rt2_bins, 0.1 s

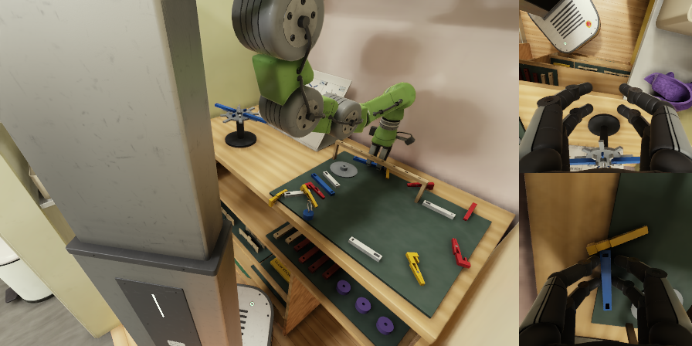R 451 -553 24, 0 0 -100, -88 48 0, 19, tips 19 -15 147, 18 20 147, -18 16 147, -18 -16 147. L 365 140 156, 10 -6 -99, 56 83 0, 38, tips 18 27 147, 18 -27 147, -18 -27 147, -18 27 147. Base. Camera -394 -249 558, 79 13 -60, 16 -99 0

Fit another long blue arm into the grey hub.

0 128 128 128 128 128 128 253 128 135 125 128 121 124 128 119 124 128 137 123 128 128 128 128 128 128 179 128 128 128 128 128 128 128 128 128 128 128 128 128 128 128
